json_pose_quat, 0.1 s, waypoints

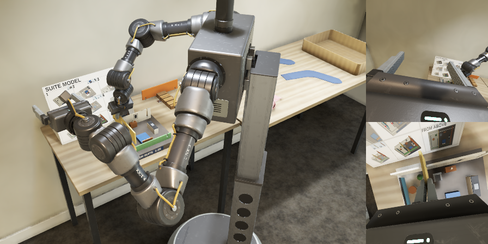R 552 -117 953, 32 -28 -90, -66 -75 0, 5. L 466 442 1406, 82 -56 -7, -57 -82 -6, 110. Base. Camera -134 1226 2022, 21 -77 -60, -97 -26 1
{"right": {"position": [0.552, -0.117, 0.953], "rotation": [0.076, 0.913, -0.343, 0.206], "gripper": 0.005}, "left": {"position": [0.466, 0.442, 1.406], "rotation": [0.180, 0.692, -0.237, 0.658], "gripper": 0.110}, "base": [0.000, 0.000, 0.000]}

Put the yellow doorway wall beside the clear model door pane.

{"right": {"position": [0.552, -0.117, 0.948], "rotation": [0.076, 0.912, -0.345, 0.206], "gripper": 0.000}, "left": {"position": [0.465, 0.441, 1.406]}}
